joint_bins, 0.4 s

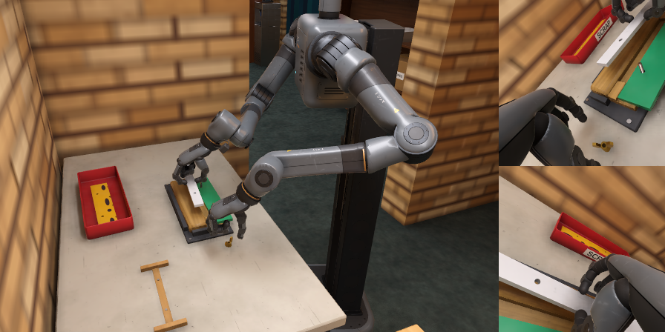R joints 37 -1 -71 83 -4 -82 78, 477 184 71, 4 2 -100, 99 9 4, 12, tips 17 27 108, 26 65 109, 6 45 63, -14 43 56. L joints -43 50 5 127 36 -42 14, 358 417 51, 0 0 -100, -100 5 0, 38, tips 17 -9 124, 27 -84 125, 6 -44 75, -13 -41 67. Torso joints 771. Base. Camera 311 1267 696, -2 -89 -46, -100 2 0

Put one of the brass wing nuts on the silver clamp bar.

153 123 109 116 151 137 141 0 128 128 128 128 128 128 128 128 128 128 128 128 128 128 128 128 128 128 128 102 128 128 128 128 128 128 128 128 128 128 128 128 128 128 128 128
